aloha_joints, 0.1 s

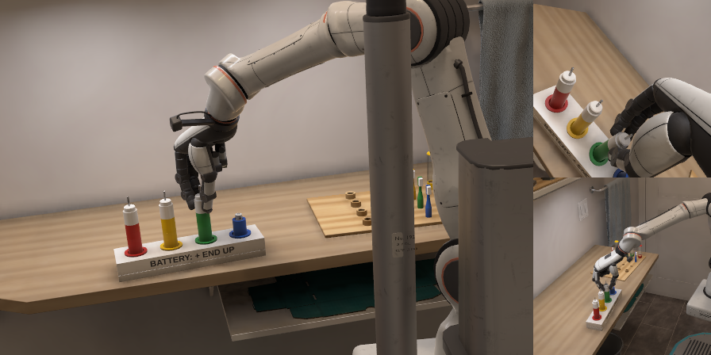R joints -44 10 101 -25 38 14, 524 430 127, 1 0 -100, 86 51 1, 17, tips 21 47 176, 34 85 178, 9 86 177, -14 61 80, -32 60 72. Torso joints 406. Camera -913 320 639, 95 -2 -31, -4 -100 -8
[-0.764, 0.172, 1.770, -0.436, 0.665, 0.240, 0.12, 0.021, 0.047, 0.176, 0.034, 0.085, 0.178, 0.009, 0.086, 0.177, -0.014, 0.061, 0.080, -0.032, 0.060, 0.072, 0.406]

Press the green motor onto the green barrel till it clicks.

[-0.765, 0.177, 1.765, -0.436, 0.683, 0.231, 0.03, 0.021, 0.052, 0.175, 0.033, 0.083, 0.178, 0.008, 0.084, 0.177, -0.015, 0.061, 0.080, -0.031, 0.060, 0.072, 0.406]
